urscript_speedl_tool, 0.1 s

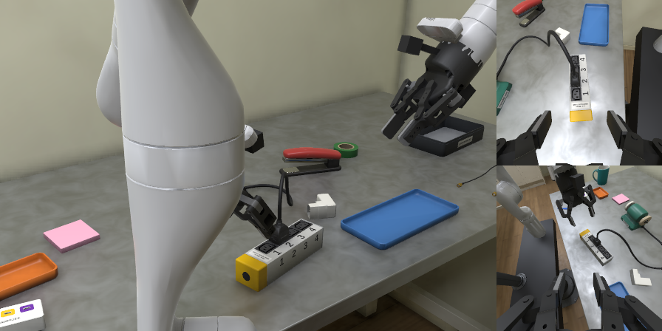R 243 300 837, -62 73 -29, -29 13 95, 42. L -2 421 760, 40 81 44, 71 3 -70, 78. Camera 546, 0 40 92, 100 0 0

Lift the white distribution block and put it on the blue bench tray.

speedl(in_tool([-0.018, -0.007, 0.028, 0.04, 0.20, -0.49]), a=5) # right
rq_move(130) # right
speedl(in_tool([-0.013, -0.002, 0.095, -0.01, 0.05, -0.17]), a=5) # left
rq_move(21) # left
